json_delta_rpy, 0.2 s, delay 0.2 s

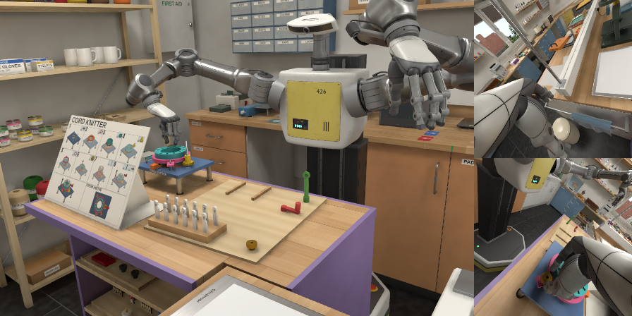R 433 -435 983, 0 0 -100, -5 100 0, 13, tips 15 30 135, 16 71 135, 7 48 81, -11 44 71. L 681 463 1196, 0 0 -100, -72 -69 0, 104, tips 9 10 133, 25 -112 135, 7 -113 135, -11 -113 131. Base. Camera 1480 651 1362, -77 -57 -30, -58 81 -5

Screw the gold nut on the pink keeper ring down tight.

{"right": {"position": {"x": -0.5, "y": 0.3, "z": 0.1}, "rotation": {"roll": 0.0, "pitch": 0.2, "yaw": 23.7}, "grip": 0.18}}
